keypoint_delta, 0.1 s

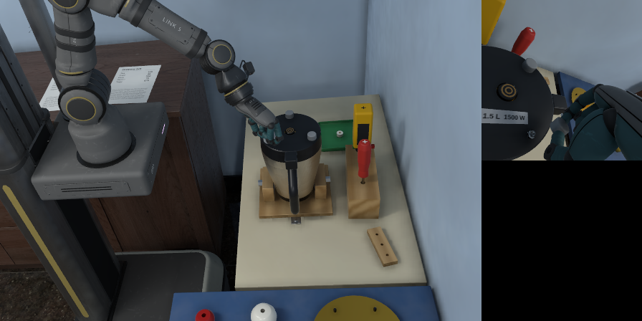R -34 733 858, 0 100 0, 72 0 -70, 4, tips 15 29 88, 15 53 92, 5 38 53. Base. Camera 952, -9 67 74, 99 13 0

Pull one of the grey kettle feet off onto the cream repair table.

R497510466499500493496500504t500507498i503486491m500500500
